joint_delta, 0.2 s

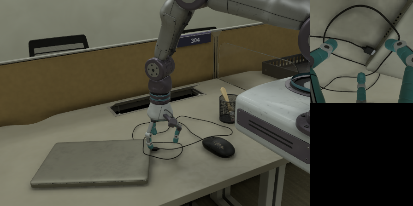R joints -31 66 92 18 -26, 415 212 45, 6 3 -100, 54 84 6, 78, tips 0 -46 123, 39 23 123, -39 23 123. Torso joints 675. Camera -323 547 500, 85 -37 -38, -43 -90 -6

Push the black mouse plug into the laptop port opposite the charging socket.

R495501499479520501t500500500i500500500m500500500
